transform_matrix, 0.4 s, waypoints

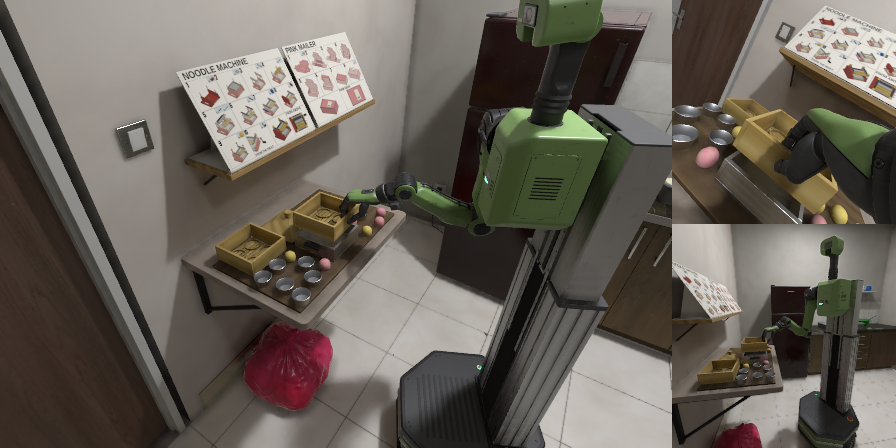R 484 -206 136, 41 2 -91, 90 -16 40, 2, tips 16 39 123, 21 58 126, 4 53 125, -13 50 121. Base. Camera 393 813 828, 10 -82 -57, -99 -12 -1
matrix: 0.140 0.901 0.410 0.484 0.986 -0.163 0.023 -0.206 0.088 0.402 -0.912 0.136; gripper: 0.002; thumb: 0.016 0.039 0.123; index: 0.021 0.058 0.126; middle: 0.004 0.053 0.125; ring: -0.013 0.050 0.121
base: 0.000 0.000 0.000

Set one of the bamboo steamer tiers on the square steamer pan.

matrix: 0.137 0.886 0.443 0.485 0.985 -0.169 0.033 -0.207 0.104 0.432 -0.896 0.126; gripper: 0.000; thumb: 0.018 0.072 0.104; index: 0.019 0.033 0.114; middle: 0.005 0.043 0.119; ring: -0.012 0.044 0.119
base: 0.000 0.000 -0.001
